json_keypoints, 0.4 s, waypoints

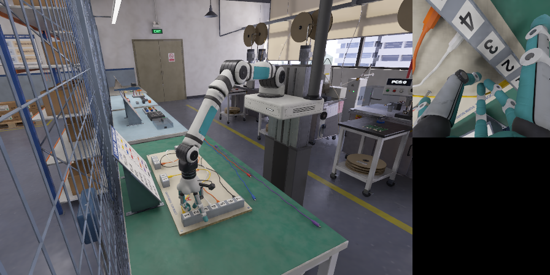R 658 257 842, 0 0 -100, 99 -15 0, 10, tips 0 -12 146, 111 -36 131, 8 11 146, -8 10 146, -112 -37 129. Base. Camera 883 987 1443, -36 -86 -36, -92 40 -4
{"arm": {"points": [657.8, 257.3, 961.8, 643.4, 259.2, 841.8, 672.6, 254.9, 841.8], "thumb": [0.0, -12.4, 146.5], "index": [111.1, -36.3, 130.8], "middle": [7.8, 10.6, 146.3], "ring": [-7.6, 10.1, 146.5], "little": [-112.4, -36.6, 129.1]}, "base": [0.0, 0.0, 0.000]}

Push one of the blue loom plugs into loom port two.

{"arm": {"points": [655.7, 257.7, 988.4, 636.8, 260.3, 868.4, 675.0, 254.7, 868.5], "thumb": [0.0, -18.4, 146.5], "index": [112.9, -36.9, 128.9], "middle": [10.8, 14.6, 146.3], "ring": [-10.6, 15.1, 146.5], "little": [-112.8, -37.1, 128.7]}, "base": [-0.1, 0.1, 0.000]}
